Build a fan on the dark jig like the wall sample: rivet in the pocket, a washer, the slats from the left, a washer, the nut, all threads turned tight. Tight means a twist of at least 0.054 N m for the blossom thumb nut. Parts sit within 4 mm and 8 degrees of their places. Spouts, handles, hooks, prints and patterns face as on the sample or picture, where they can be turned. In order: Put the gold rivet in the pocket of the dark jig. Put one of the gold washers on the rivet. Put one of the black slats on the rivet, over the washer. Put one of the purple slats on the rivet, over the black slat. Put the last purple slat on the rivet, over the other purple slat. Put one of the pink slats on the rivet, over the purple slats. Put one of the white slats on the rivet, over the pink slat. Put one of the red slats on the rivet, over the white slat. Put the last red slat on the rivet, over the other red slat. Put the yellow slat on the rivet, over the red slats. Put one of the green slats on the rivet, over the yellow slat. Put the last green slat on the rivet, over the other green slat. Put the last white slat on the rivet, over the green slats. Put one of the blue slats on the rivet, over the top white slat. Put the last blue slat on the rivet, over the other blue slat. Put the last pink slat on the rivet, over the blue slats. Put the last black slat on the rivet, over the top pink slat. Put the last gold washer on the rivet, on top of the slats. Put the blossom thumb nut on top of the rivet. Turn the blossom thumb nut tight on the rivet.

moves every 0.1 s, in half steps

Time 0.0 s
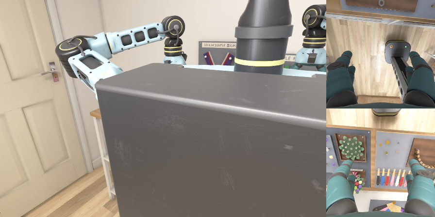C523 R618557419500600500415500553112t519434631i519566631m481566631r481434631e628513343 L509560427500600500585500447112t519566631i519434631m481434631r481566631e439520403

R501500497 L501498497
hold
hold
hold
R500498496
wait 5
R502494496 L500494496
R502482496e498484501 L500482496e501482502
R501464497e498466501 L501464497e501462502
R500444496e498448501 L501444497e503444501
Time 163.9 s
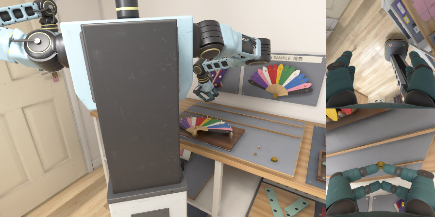C523 R562607527527594523436499577006t519489610i519512609m481507608r481493608e593532455 L390538470500600499599500516112t519566631i519434631m481434631r481566631e353499405

R448502361497526502500
R447502362497526502500e515490477
R447502362498524501500
R447502362497524499500
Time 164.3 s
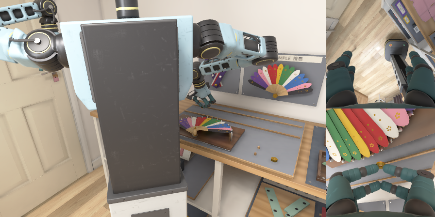C523 R553608503529594519448499585006t519489610i519512609m481507608r481493608e596530451 L390538470500600499599500516112t519566631i519434631m481434631r481566631e353499405

R448502361497524499500
R449500363497524499500
R449502365498524501500
R452506375498524501500
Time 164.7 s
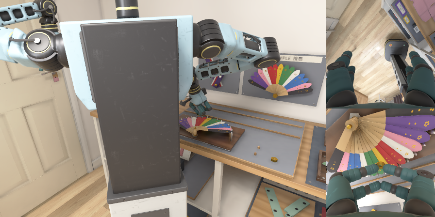C523 R545608481531594515459500591006t519489610i519512609m481507608r481493608e596532449 L390538470500600499599500516112t519566631i519434631m481434631r481566631e353499406

R458512390498520501500
R470526422498514501500
R484538454i500495497
R494534478t500502498i500496497m500499500r500501500
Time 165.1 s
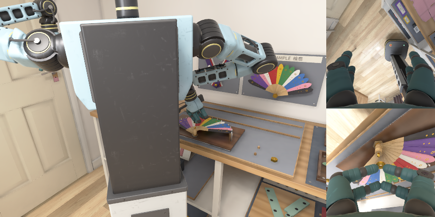C523 R539611467532594511467500595006t519489610i519512609m481507608r481493608e594538449 L390538470500600500599500516112t519566631i519434631m481434631r481566631e353499406

R498520489500502500500
R500508496
hold
hold
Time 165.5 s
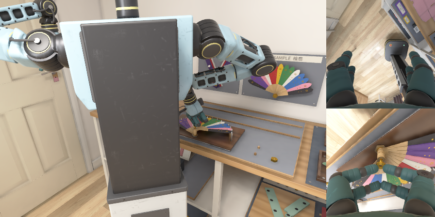C523 R539614466532594511468500595007t519489610i519511609m481507608r481493608e593539449 L390538470500600500599500516112t519566631i519434631m481434631r481566631e353499406

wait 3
R502500499
hold
hold
R500504500
R500510500
R500514500
